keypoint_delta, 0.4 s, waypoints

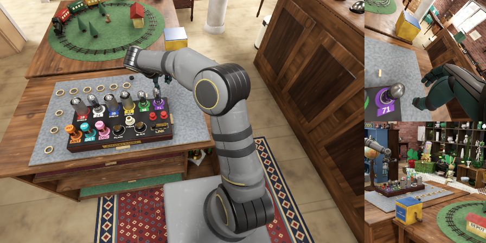R -81 530 543, 0 100 0, 64 0 77, 37, tips 12 14 104, 18 64 106, 4 64 105. Base. Head -9 56. Camera 725, 0 83 56, 100 0 0

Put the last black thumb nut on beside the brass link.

R500500500497500497503500503t500500500i500501500m500500500 B522544501
